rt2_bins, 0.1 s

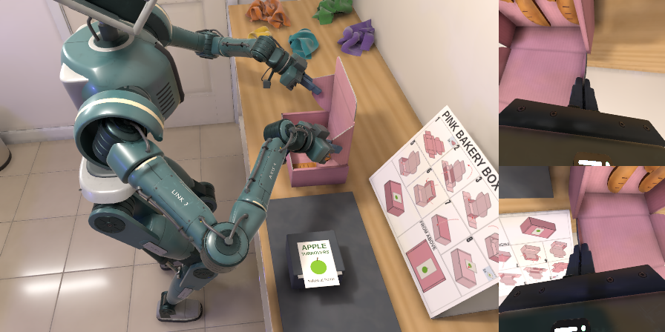R 552 -128 162, 77 27 -58, -33 94 -1, 2. L 557 129 159, 77 -26 -58, 33 94 2, 2. Base. Camera 275 -841 917, 4 67 -74, 100 -10 -3

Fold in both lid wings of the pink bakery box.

0 126 132 127 130 122 105 255 126 123 127 126 122 151 255 128 128 128
